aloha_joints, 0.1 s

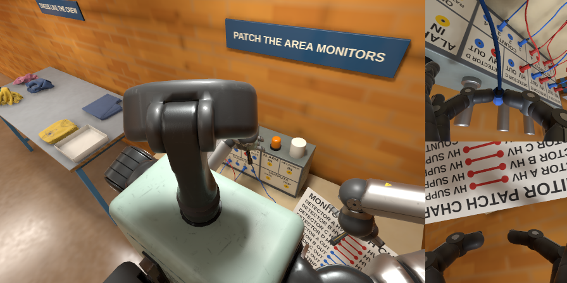R joints 111 46 -128 143 -80 -41 123, 450 -289 325, 54 -19 -82, 42 91 6, 26, tips 0 -23 129, 23 101 131, 0 21 130, -23 102 129. L joints 18 6 -9 113 -48 -108 -2, 588 216 313, 49 31 -82, -58 81 -5, 9, tips 0 17 129, 23 -77 145, 0 -10 131, -23 -77 145. Torso joints 927. Base. Camera -85 -175 1071, 55 48 -68, 59 -80 -9
[0.313, 0.107, -0.149, 1.978, -0.834, -1.886, -0.036, 0.07, 0.000, 0.017, 0.129, 0.023, -0.077, 0.145, 0.000, -0.010, 0.131, -0.023, -0.077, 0.145, 1.939, 0.796, -2.239, 2.498, -1.401, -0.719, 2.153, 0.21, 0.000, -0.023, 0.129, 0.023, 0.101, 0.131, 0.000, 0.021, 0.130, -0.023, 0.102, 0.129, 0.927, 0.000, 0.000, 0.000]

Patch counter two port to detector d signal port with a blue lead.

[0.306, 0.107, -0.132, 1.984, -0.836, -1.874, -0.050, 0.00, 0.000, 0.008, 0.123, 0.023, -0.077, 0.146, 0.000, 0.002, 0.124, -0.023, -0.076, 0.145, 1.939, 0.769, -2.236, 2.500, -1.415, -0.710, 2.186, 0.21, 0.000, -0.024, 0.129, 0.023, 0.103, 0.129, 0.000, 0.021, 0.130, -0.023, 0.103, 0.129, 0.927, -0.003, 0.034, 0.000]
